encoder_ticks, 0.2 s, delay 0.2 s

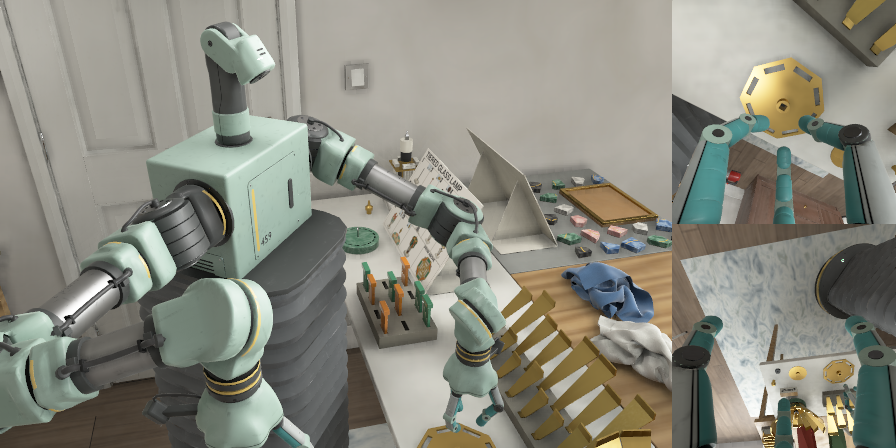R joints 112 86 -93 119 -128 133 76, 336 -452 372, 0 0 -100, 0 100 0, 142, tips 0 -82 147, 71 41 147, -71 41 147. L joints 69 8 -86 80 -144 105 50, 499 -16 117, 0 0 -100, 98 20 0, 40, tips 0 28 147, 24 -14 147, -24 -14 146. Torso joints 432. Base. Camera 648 -810 969, -40 78 -49, 89 45 -3
3319,3022,989,3403,588,3559,2914,142,0,-82,147,71,41,147,-71,41,147,2830,2144,1066,2961,409,3243,2620,40,0,28,147,24,-14,147,-24,-14,146,432,0,0,2048

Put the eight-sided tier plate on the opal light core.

3319,3022,988,3402,588,3558,2913,142,0,-82,147,71,41,147,-71,41,147,2814,2139,1063,2945,403,3226,2619,40,0,27,147,24,-14,146,-25,-14,147,432,0,0,2048
